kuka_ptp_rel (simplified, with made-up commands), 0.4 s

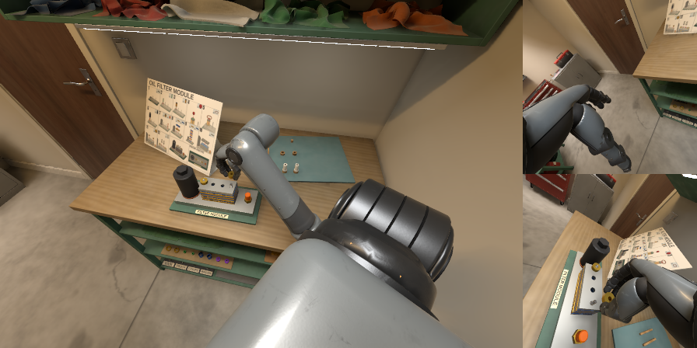R joints -3 15 7 137 20 -97 1, 456 -306 156, 0 0 -100, 99 12 0, 18, tips 17 29 124, 25 63 124, 6 65 124, -13 42 59. L joints 20 47 -7 128 39 -97 36, 542 273 254, 0 0 -100, -100 0 0, 96, tips 17 13 122, 29 -106 123, 6 -107 125, -18 -107 121. Torso joints 731. Base. Head -48 48. Camera 103 -58 624, 45 -50 -74, -74 -67 0

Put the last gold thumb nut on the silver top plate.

R: PTP_REL {A1 -0.67, A2 -0.73, A3 -1.95, A4 -0.32, A5 -1.57, A6 1.40, A7 0.80}
R: GRIP(1.9)
R: SET_thumb({thumb_x 0.3, thumb_y 6.5, thumb_z -1.6})
R: SET_index({index_x 0.0, index_y -3.4, index_z -0.4})
R: SET_middle({middle_x 0.0, middle_y -3.0, middle_z -1.1})
R: SET_ring({ring_x 0.1, ring_y 0.1, ring_z -1.7})
L: PTP_REL {A1 -0.08, A2 0.01, A3 0.09, A4 -0.05, A5 0.04, A6 0.07, A7 -0.08}
